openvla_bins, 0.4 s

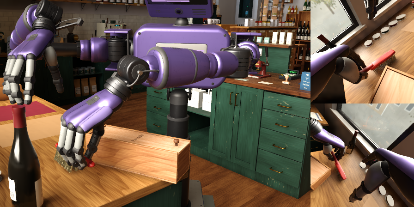R -415 -40 1180, 11 97 20, -33 23 -92, 168, tips 26 -19 216, 37 181 219, 7 183 219, -22 184 213, -49 180 180. L -243 176 1049, -10 94 32, 85 -8 52, 15, tips 29 -61 217, 37 -104 220, 7 -101 219, -21 -98 212, -48 -101 191. Camera 515, 2 -97 -25

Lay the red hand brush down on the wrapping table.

128 128 128 128 128 128 255 128 128 128 128 128 128 128 128 128 128 128 128 128 128 128 128 134 129 128 128 128 1 128 128 128 128 128 128 128 128 128 128 129 128 128 128 128
